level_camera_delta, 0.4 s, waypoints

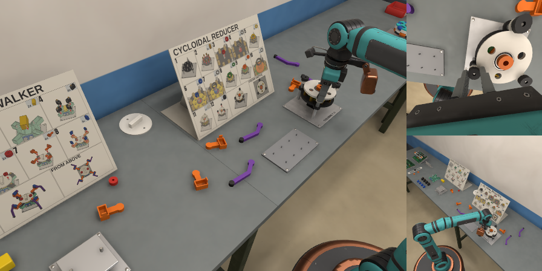R 453 635 894, 0 100 1, 37 -1 93, 25. Base. Camera 741, 5 69 72, 100 -7 0

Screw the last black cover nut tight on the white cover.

R499500499499500500515 B500500500
